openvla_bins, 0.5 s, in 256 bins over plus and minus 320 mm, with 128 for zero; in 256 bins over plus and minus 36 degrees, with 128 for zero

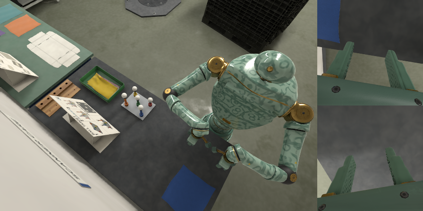R 205 210 1059, -4 47 88, -62 68 -39, 48. L 357 324 999, -5 48 88, 62 -67 40, 50. Base. Camera 1227, 4 -47 -88

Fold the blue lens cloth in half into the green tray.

128 128 128 128 128 128 111 128 128 128 128 128 128 116 128 132 128
